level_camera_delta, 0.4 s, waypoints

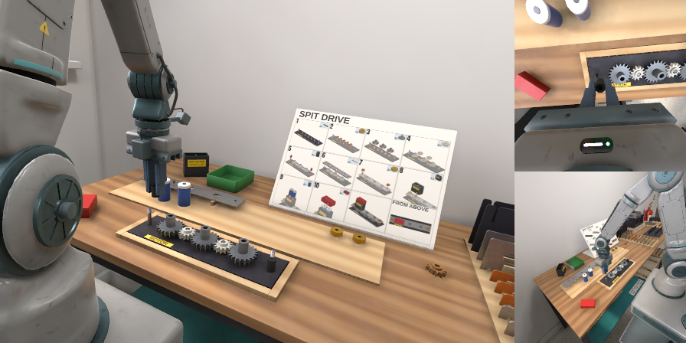R -200 268 620, 1 100 0, 90 -1 -43, 17. Base. Camera 1220, 3 32 95, 100 -9 0

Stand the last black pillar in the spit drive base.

R487520495500500501493 B500500500
